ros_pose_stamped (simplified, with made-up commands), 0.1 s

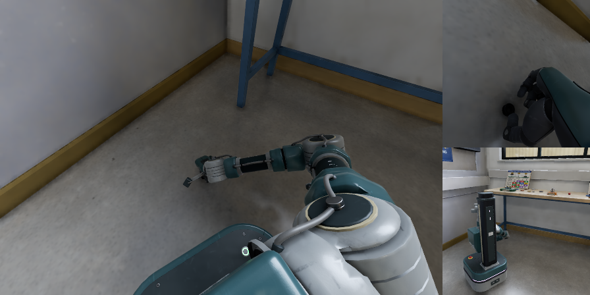R 475 -154 16, 0 0 -100, 100 -2 0, 18, tips 17 24 106, 17 70 108, 6 44 74, -10 40 66, -21 39 60. Base. Head -30 54. Camera 115 -39 735, 51 -29 -81, -50 -87 0
pose: {position: {x: 0.4755, y: -0.1538, z: 0.0156}, orientation: {x: 0.712, y: 0.702, z: 0.000, w: 0.002}}
gripper: {position: 0.0179}
thumb: {thumb_x: 0.0173, thumb_y: 0.0238, thumb_z: 0.1060}
index: {index_x: 0.0170, index_y: 0.0698, index_z: 0.1077}
middle: {middle_x: 0.0061, middle_y: 0.0436, middle_z: 0.0742}
ring: {ring_x: -0.0100, ring_y: 0.0402, ring_z: 0.0661}
little: {little_x: -0.0212, little_y: 0.0388, little_z: 0.0596}
base: {forward: 0.0000, left: 0.0000, turn_left: 0.000}
head: {pan: -0.524, tilt: 0.943}

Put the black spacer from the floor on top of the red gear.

pose: {position: {x: 0.4745, y: -0.1542, z: 0.0033}, orientation: {x: 0.713, y: 0.701, z: 0.000, w: 0.002}}
gripper: {position: 0.0182}
thumb: {thumb_x: 0.0173, thumb_y: 0.0235, thumb_z: 0.1061}
index: {index_x: 0.0166, index_y: 0.0693, index_z: 0.1073}
middle: {middle_x: 0.0061, middle_y: 0.0436, middle_z: 0.0738}
ring: {ring_x: -0.0101, ring_y: 0.0403, ring_z: 0.0657}
little: {little_x: -0.0207, little_y: 0.0388, little_z: 0.0600}
base: {forward: 0.0000, left: 0.0001, turn_left: 0.000}
head: {pan: -0.523, tilt: 0.943}
